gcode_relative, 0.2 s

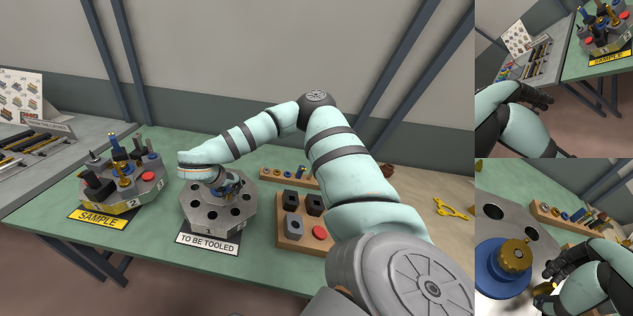R 409 -249 962, -1 -2 -100, -5 -100 2, 19, tips 13 23 104, 20 55 105, 5 55 105. L 270 330 1201, 0 0 -100, -100 0 0, 81, tips 13 10 103, 18 -89 104, 3 -90 105. Base. Head -36 31. Camera 140 -52 1368, 62 -50 -61, -58 -81 8

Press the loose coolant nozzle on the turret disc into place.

T1 G91 G1 X-0.6 Y-1.3 Z14.9 A0.7 B0.1 C0.0 S19.0
